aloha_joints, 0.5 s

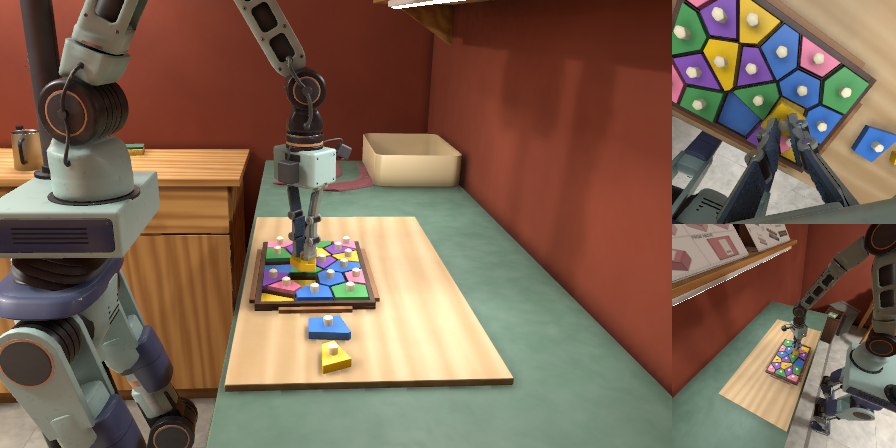R joints 13 21 12 129 -8 30 -42, 393 -14 92, 0 0 -100, 74 -68 0, 14. Torso joints 418. Base. Camera 386 -1007 477, 6 94 -32, 100 -6 2
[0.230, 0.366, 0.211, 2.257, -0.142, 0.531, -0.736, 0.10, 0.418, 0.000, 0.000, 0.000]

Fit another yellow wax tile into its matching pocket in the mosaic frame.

[0.256, 0.399, 0.226, 2.263, -0.178, 0.490, -0.837, 0.06, 0.418, 0.000, 0.000, 0.000]
